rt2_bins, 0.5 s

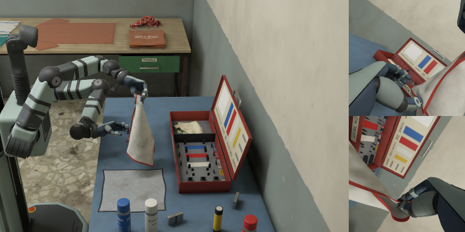R 561 -156 327, 16 -91 -39, 99 17 -1, 0, tips 12 37 104, 19 42 105, 4 38 105, -10 38 102. L 481 -108 149, 82 -58 1, -58 -82 0, 40, tips 13 -13 104, 18 -66 105, 4 -65 105, -10 -66 102. Base. Camera 556 -1609 1132, 8 85 -52, 100 -8 3

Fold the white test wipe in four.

0 128 128 128 128 128 128 255 128 128 128 128 128 128 128 128 128 128 128 128 128 129 127 128 128 128 129 128 128 128 128 128 128 128 128 128 128 128 128 128 128 128
